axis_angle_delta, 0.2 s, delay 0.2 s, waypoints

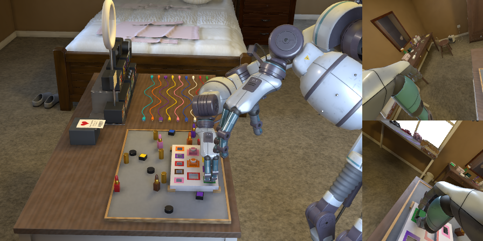R 637 -113 61, 0 -1 -100, 39 92 0, 22, tips 22 37 153, 34 80 155, 9 80 154. L 749 258 430, 0 0 -100, -94 -34 0, 119, tips 22 14 152, 30 -130 154, 6 -130 154. Camera 1245 1067 962, -34 -82 -46, -93 38 2

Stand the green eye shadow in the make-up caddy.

right position: 0.0 0.0 -0.1; rotation: 0.17 0.91 -0.37 0.1; gripper: 0.9; thumb: 0.1 1.0 -0.3; index: -0.1 -0.5 -0.2; middle: 0.0 -0.5 -0.2
left position: 0.0 0.0 0.0; rotation: -0.38 -0.49 -0.78 0.7
